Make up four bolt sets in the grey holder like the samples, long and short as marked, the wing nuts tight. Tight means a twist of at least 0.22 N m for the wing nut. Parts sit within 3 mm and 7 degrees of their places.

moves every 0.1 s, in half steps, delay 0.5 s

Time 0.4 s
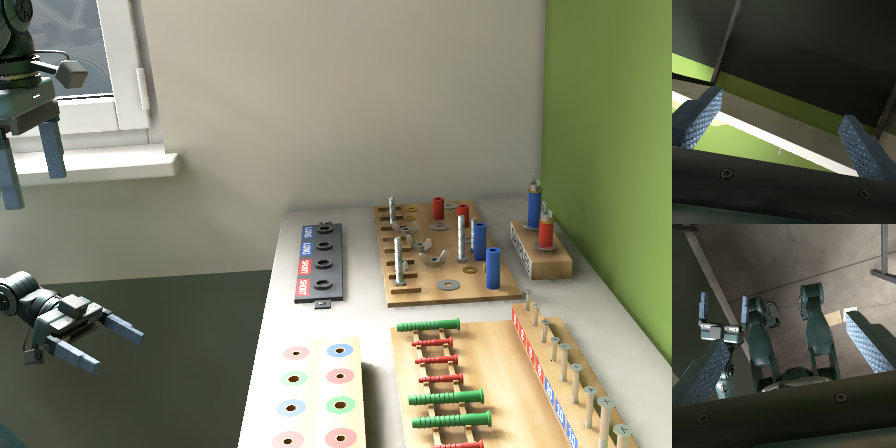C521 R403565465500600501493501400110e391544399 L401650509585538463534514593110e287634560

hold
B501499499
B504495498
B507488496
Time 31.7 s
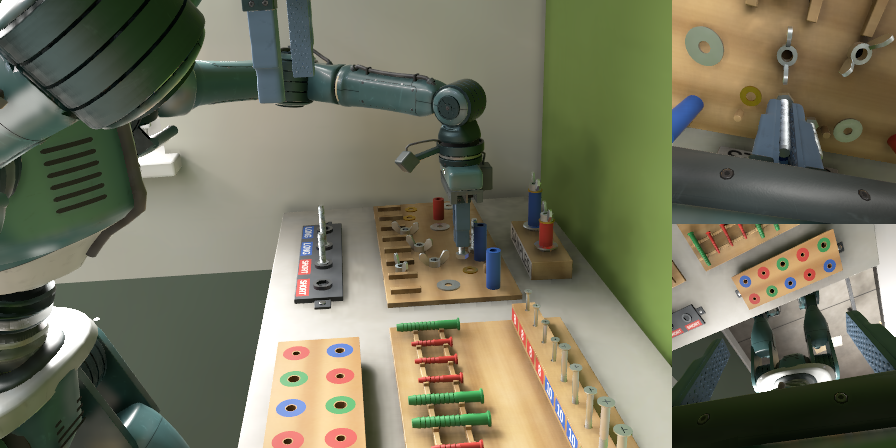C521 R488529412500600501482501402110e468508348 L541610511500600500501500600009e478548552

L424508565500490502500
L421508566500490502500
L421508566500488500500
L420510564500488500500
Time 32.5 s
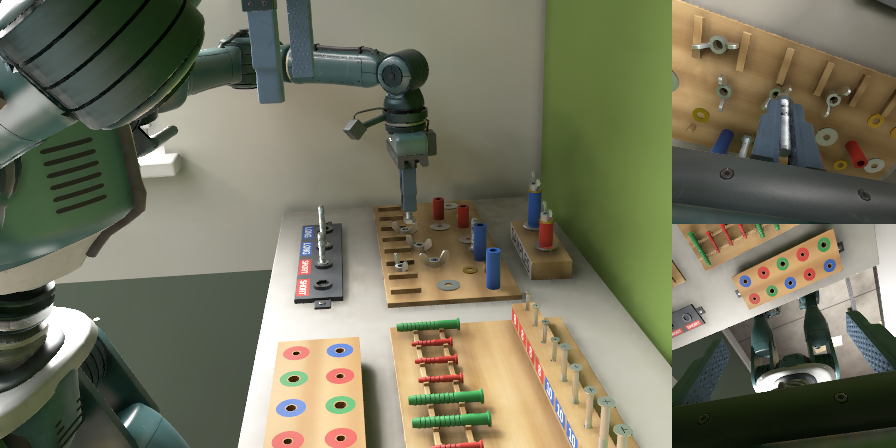C521 R488529412500600501482501402110e468508348 L518603530500600500489500599009e451542568

L439510550500494502500e431478499
L455514537500496502500e451488497
L477518521500496500500e474494498
L492522508
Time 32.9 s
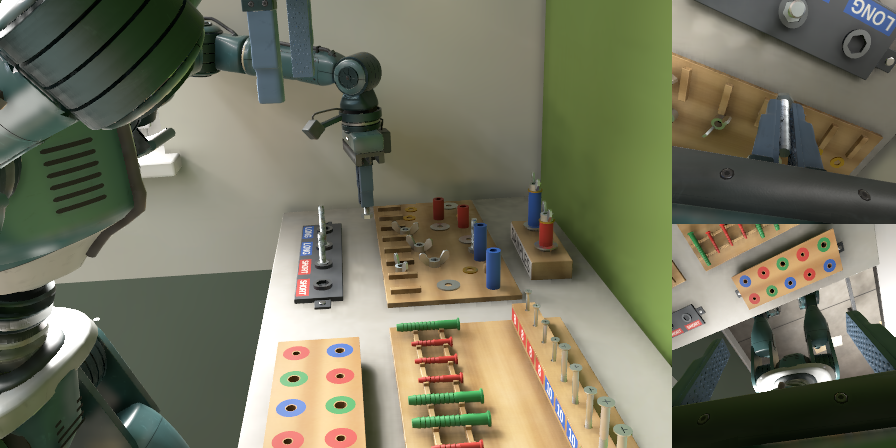C521 R488529412500600501482501402110e468509348 L502604544500600500480500598009e430536572

hold
L500504498
L500500498
hold
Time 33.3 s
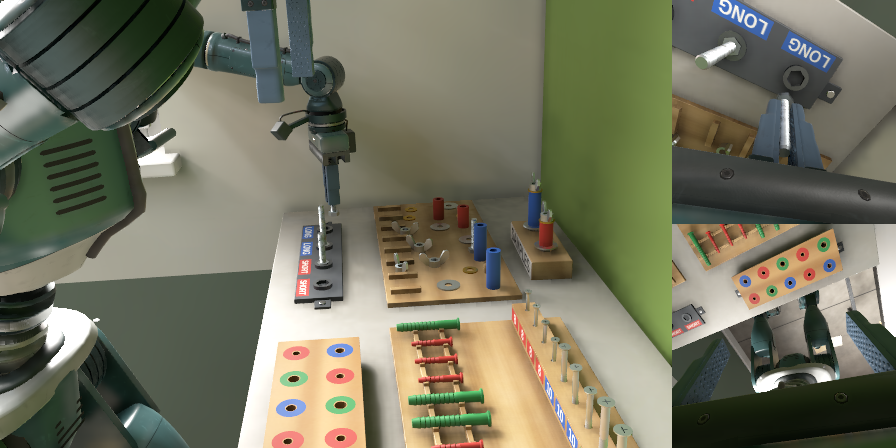C521 R488529412500600501482501402110e468508348 L490607553500600500476500597009e419533571

hold
L496502499
L492504498500502500500
L492506500
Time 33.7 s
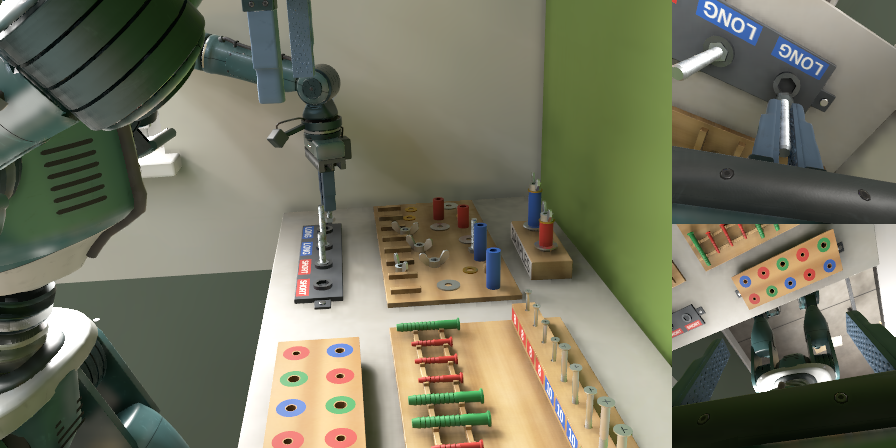C521 R488529412500600501482501402110e468508348 L489609554500600500476500597009e420533571

L492508500
L492508500
L494508499
L496510499
L498512500500502500500
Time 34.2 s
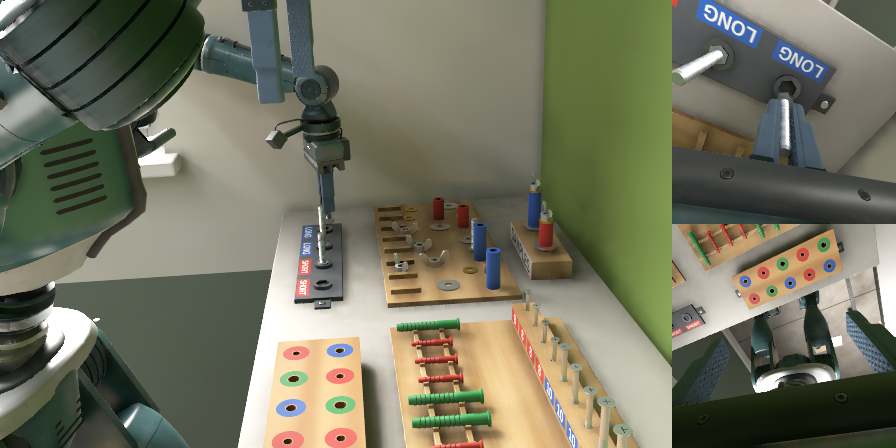C521 R488529412500600501482501402110e468508348 L489610553500600500477500597009e419532571

L500510500
L500510500
L500510500
L500510500
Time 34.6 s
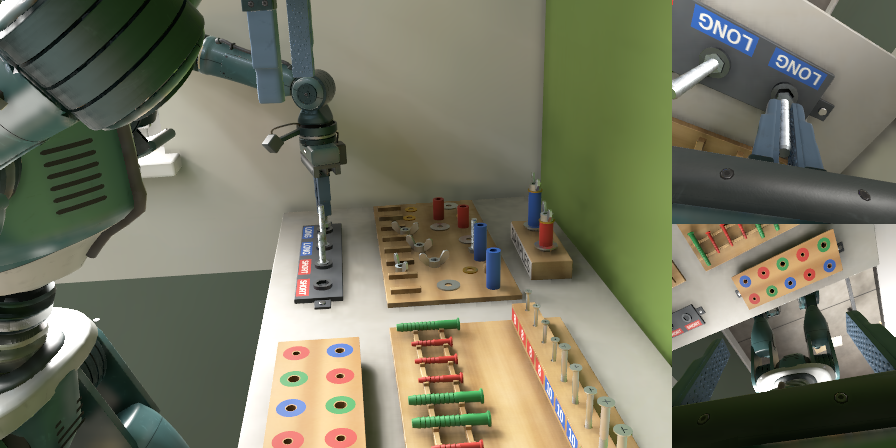C521 R488529412500600501482501402110e468508348 L487612553500600500476500597009e418532571

L500500500
hold
hold
hold
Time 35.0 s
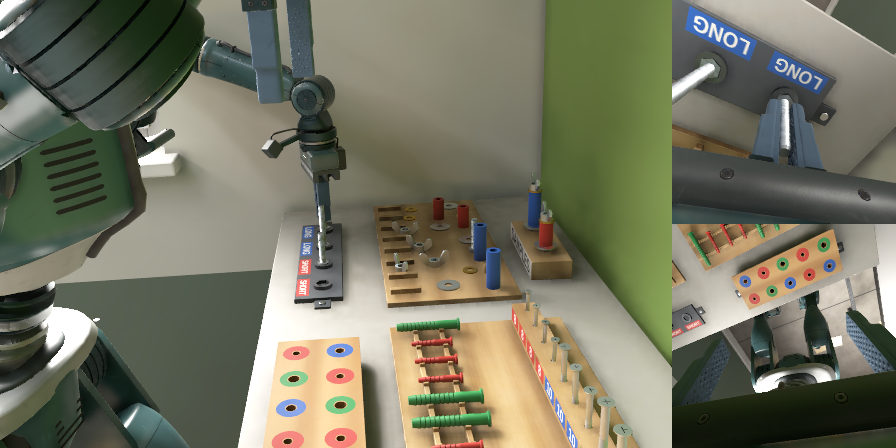C521 R488529412500600501482501402110e468508348 L487614553500600500477500597009e419532571

hold
hold
L500500500500500500517
hold
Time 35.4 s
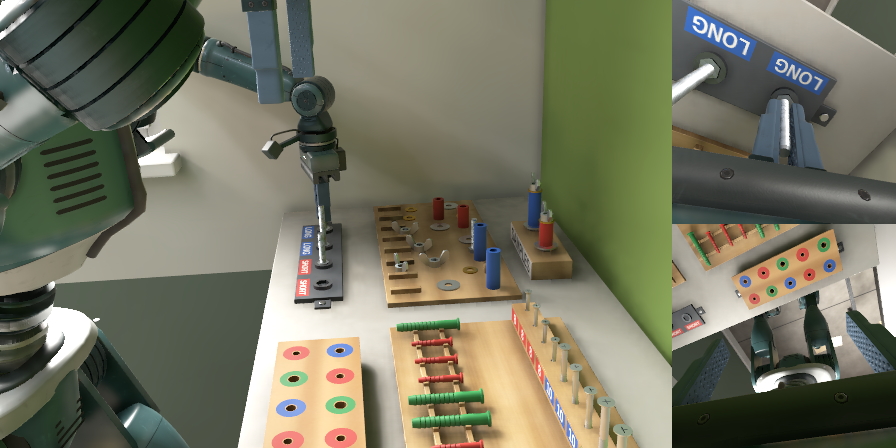C521 R488529412500600501482501402110e468509348 L487614553500600500477500597009e419532571

hold
hold
L500498500
L500484500
L500466500
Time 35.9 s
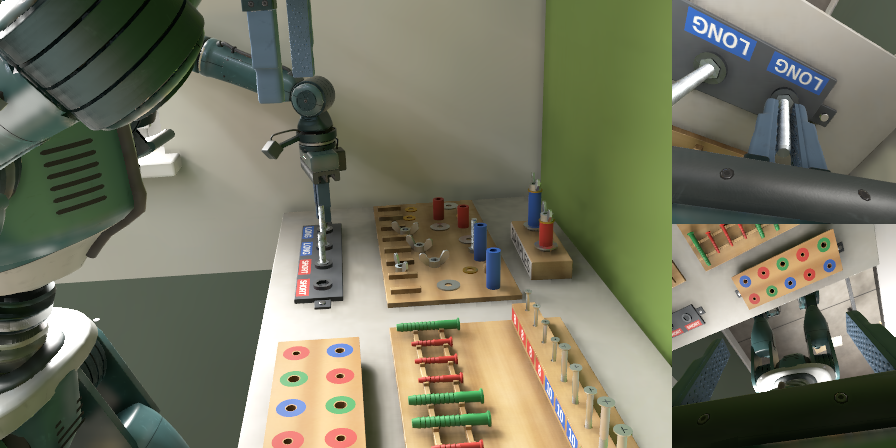C521 R488529412500600501482501402110e468508348 L487614553500600500477500597022e419532571

L500442500
L500424500
L504414499500506500500
L512414494500512500500
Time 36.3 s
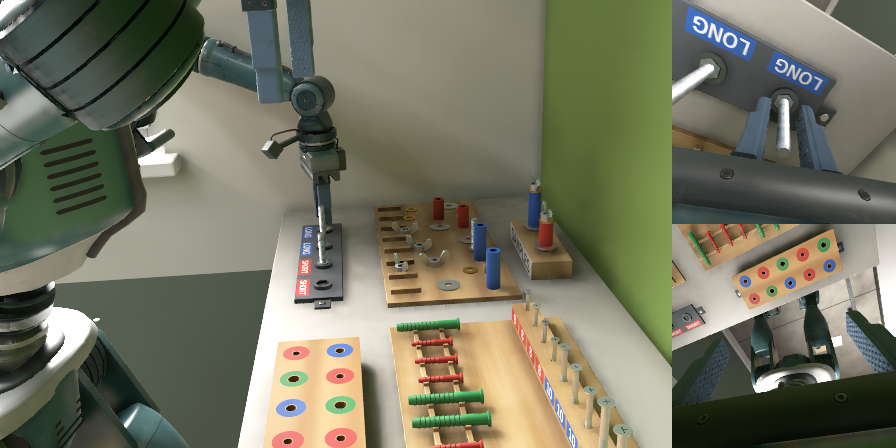C521 R488529412500600501482501402110e468508348 L487613553500600500477500597026e419532571

L526436485500520500500
L545466475502526502500
L565492466502536502500
L578510456500546500500
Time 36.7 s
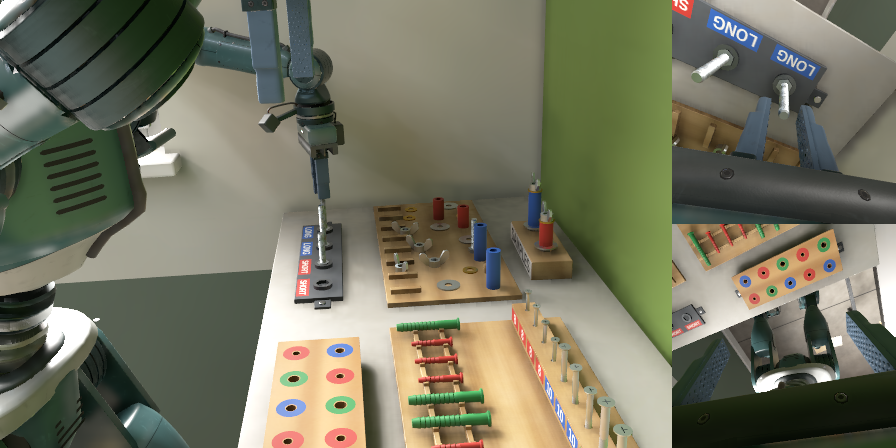C521 R488529412500600501482501402110e468508348 L487598553501600500479500598026e415531571

L587516450500554500500
L592518449500558500500
L592516449500560498500
L592516449500562498500
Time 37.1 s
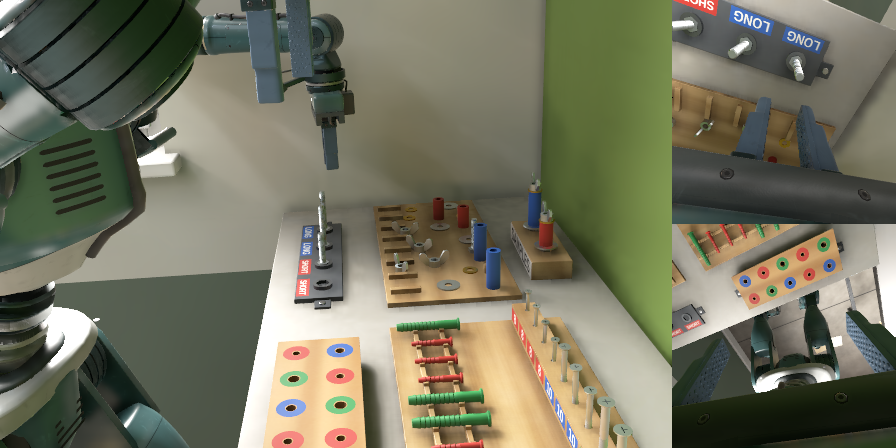C521 R488529412500600501482501402110e468508348 L496589548500600500498500600026e425533572

L592516449500560498500e599528463
L592516447500558500500e594522456
L592516449500554498500e589514450
L587516452500548498500e580518446
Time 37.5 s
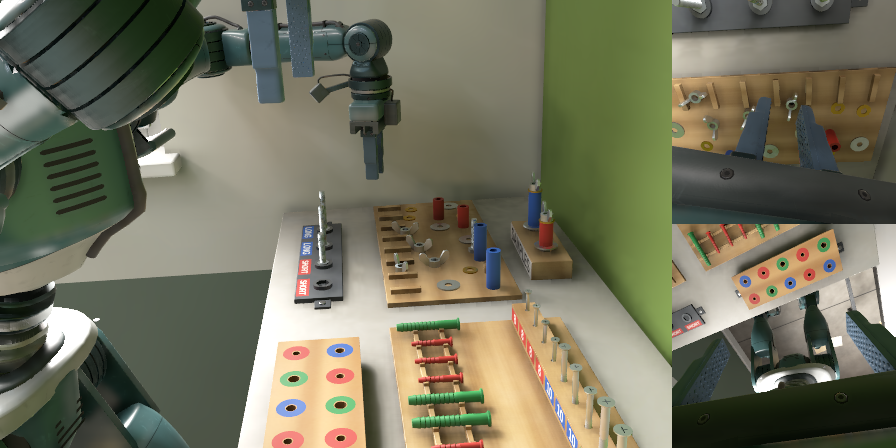C521 R488529412500600501482501402110e468508348 L515593538500600500539500592026e447540569

L575514460500538498500e567516450
L556518470500526500500e551508458
L535520483500516498500e528506476
L514520493
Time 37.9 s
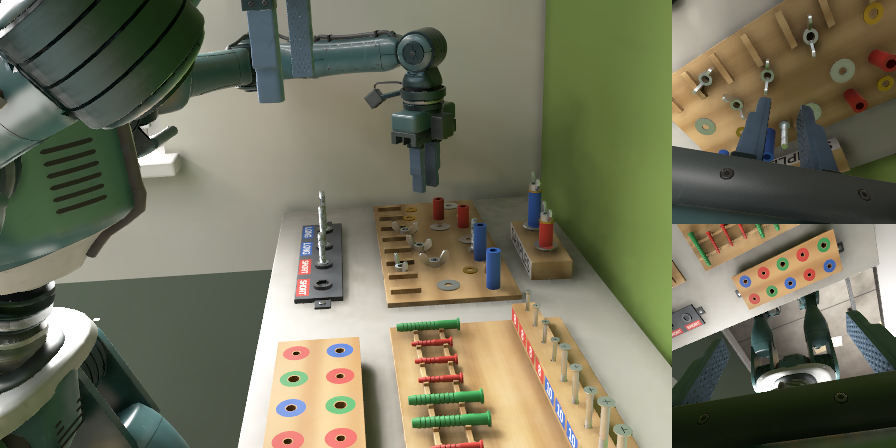C521 R488529412500600501482501402110e468508348 L535596526499600500574501567026e468545560

L502516498
hold
L500500500500500500500
hold
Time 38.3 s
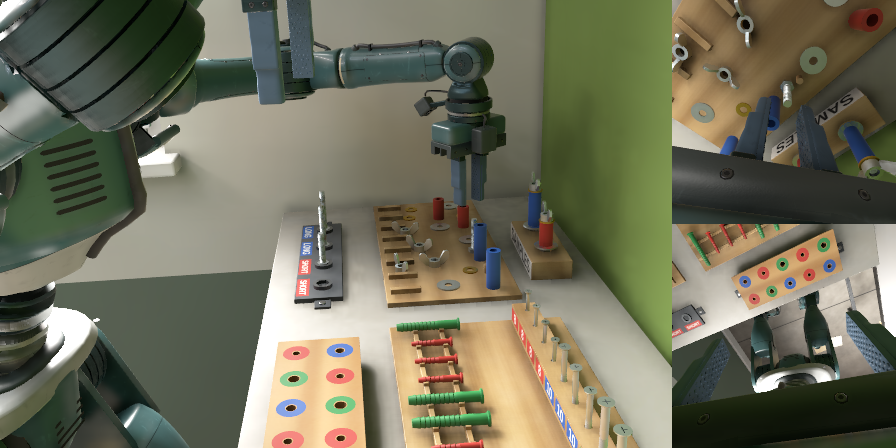C521 R488529412500600501482501402110e468509348 L547600520500600500587500550026e479548551

L500502502
L502514502
L502530502
L500544500
L500550502
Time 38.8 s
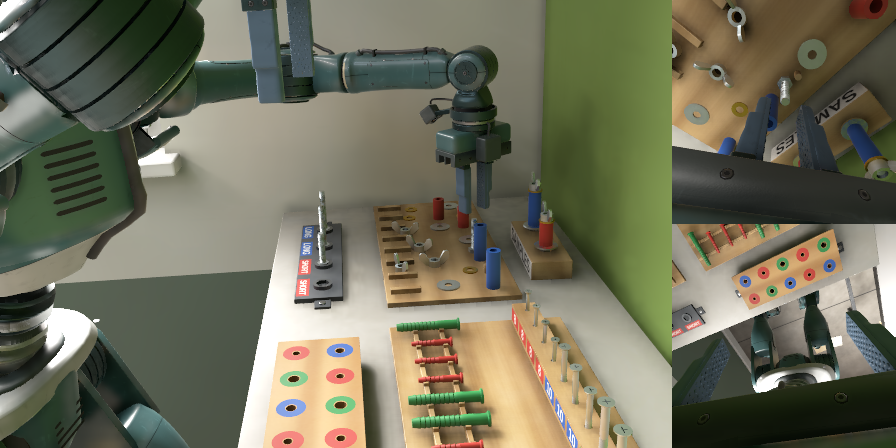C521 R488529412500600501482501402110e468509348 L548602519500600500587500549026e479549551

L500544500
L500532500
L500516500
L500506500
